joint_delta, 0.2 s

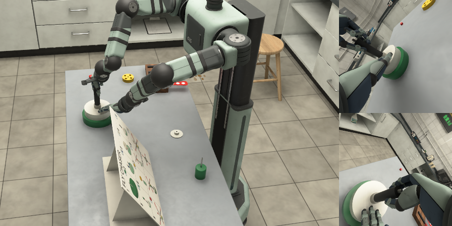R joints 105 -9 29 78 69 -25 79, 496 -185 148, -1 0 -100, -7 -100 0, 17, tips 12 21 105, 21 52 105, 5 49 105, -8 36 47. L joints 86 3 44 87 6 17 -73, 444 -82 49, 3 -4 -100, -48 87 -5, 25, tips 47 -87 62, 23 -120 81, 4 -129 85, -15 -122 82. Torso joints 811. Base. Camera 940 1390 1292, -36 -70 -61, -90 43 4

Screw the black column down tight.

R474489493425532427517485t501510498i498492497m500498499r500499501 L499489500486529484515485t500500500i500500500m499518515r500501500 B500500500
